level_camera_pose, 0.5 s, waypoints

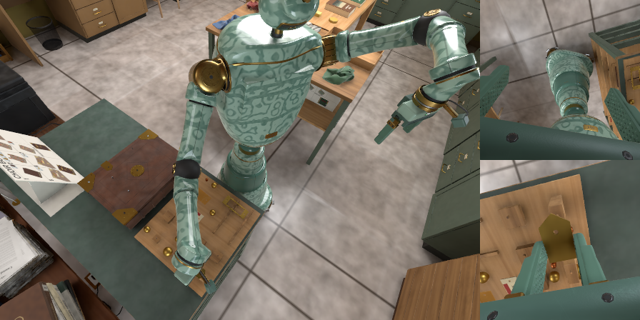R -74 853 116, 0 100 -1, -59 -1 -81, 31. L 502 500 442, 0 100 -1, -91 0 -42, 110. Base. Camera 1008, 7 84 54, 100 -8 0
R482713279500600499441499419031 L626625361500600499409500458110 B500500500

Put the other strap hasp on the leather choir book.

R466699299500600500441500419000
